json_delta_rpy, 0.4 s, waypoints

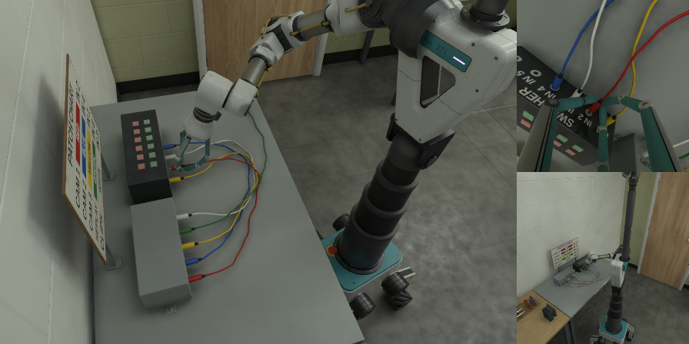R 522 -363 44, 35 -9 -93, 8 99 -7, 13, tips 0 -19 199, 9 5 198, -8 5 199. Base. Camera 736 369 920, -35 -53 -77, -86 51 4

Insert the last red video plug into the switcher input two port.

{"arm": {"position": {"x": -11.6, "y": 0.5, "z": -0.9}, "rotation": {"roll": -2.8, "pitch": -1.4, "yaw": 6.9}, "grip": 0.06, "thumb": {"thumb_x": 0.0, "thumb_y": 6.9, "thumb_z": 0.5}, "index": {"index_x": 2.6, "index_y": 1.8, "index_z": 0.5}, "middle": {"middle_x": -0.6, "middle_y": -0.2, "middle_z": 0.8}}, "base": {"forward": -0.2, "left": 0.0, "turn_left": 0.0}}
